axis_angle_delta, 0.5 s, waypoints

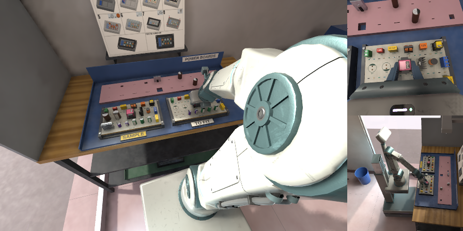R 401 -121 858, 53 -5 -85, -10 -100 0, 32. Base. Head -18 51. Camera -4 127 1322, 60 -19 -78, -31 -95 0

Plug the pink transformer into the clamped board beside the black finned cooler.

position: 0.0 0.0 0.1; rotation: 0.08 0.43 0.90 0.5; gripper: 4.7
base: 0.0 0.0 0.0
head: 0.2 0.0
